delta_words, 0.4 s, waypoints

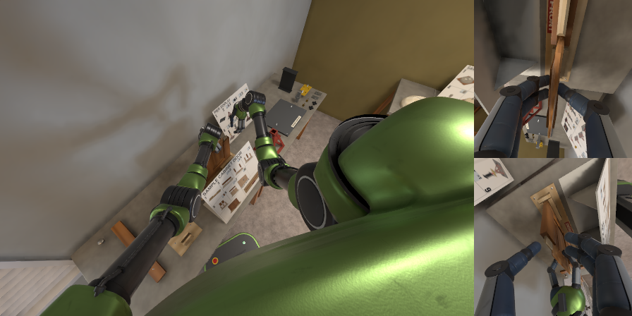R -14 713 633, -27 95 -18, 52 -1 -85, 36, tips 0 -27 146, 12 26 146, -12 26 146. L -126 792 538, 20 98 10, -79 10 61, 5, tips 0 12 145, 12 -10 147, -12 -10 146. Base. Camera 1046, 0 86 52, 100 0 0

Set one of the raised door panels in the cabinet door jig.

R right 0t500500500i500500500m500500500 L down 26 tipaway 0 close 5t500471483i500528484m500525486 B500500500
